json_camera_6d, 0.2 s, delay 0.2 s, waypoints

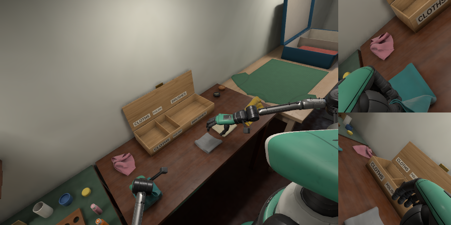R 259 107 969, -22 66 72, -94 -35 3, 60, tips 15 10 124, 21 84 125, 4 84 125, -13 85 122, -27 87 109. L -101 373 808, 22 79 58, 58 37 -72, 0, tips 14 -37 125, 18 -51 126, 5 -48 126, -12 -47 122, -27 -49 109. Base. Camera 1692, -15 -75 -65
{"right": {"position": [0.259, 0.107, 0.969], "rotation": [-0.268, 0.669, -0.693, -0.937, -0.348, 0.026], "gripper": 0.060, "thumb": [0.015, 0.010, 0.124], "index": [0.021, 0.084, 0.125], "middle": [0.004, 0.084, 0.125], "ring": [-0.013, 0.085, 0.122], "little": [-0.027, 0.087, 0.109]}, "left": {"position": [-0.101, 0.373, 0.808], "rotation": [0.783, -0.494, 0.379, 0.583, 0.369, -0.724], "gripper": 0.000, "thumb": [0.014, -0.037, 0.125], "index": [0.018, -0.051, 0.126], "middle": [0.005, -0.048, 0.126], "ring": [-0.012, -0.047, 0.122], "little": [-0.027, -0.049, 0.109]}, "base": [0.000, 0.000, 0.000]}

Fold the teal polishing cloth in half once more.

{"right": {"position": [0.259, 0.107, 0.967], "rotation": [-0.268, 0.668, -0.694, -0.938, -0.345, 0.030], "gripper": 0.060, "thumb": [0.015, 0.009, 0.124], "index": [0.021, 0.085, 0.125], "middle": [0.004, 0.085, 0.125], "ring": [-0.013, 0.085, 0.122], "little": [-0.027, 0.087, 0.109]}, "left": {"position": [-0.112, 0.380, 0.841], "rotation": [0.769, -0.502, 0.396, 0.551, 0.208, -0.808], "gripper": 0.000, "thumb": [0.017, -0.062, 0.115], "index": [0.020, -0.036, 0.119], "middle": [0.005, -0.041, 0.121], "ring": [-0.012, -0.047, 0.122], "little": [-0.028, -0.050, 0.109]}, "base": [0.000, -0.001, 0.000]}
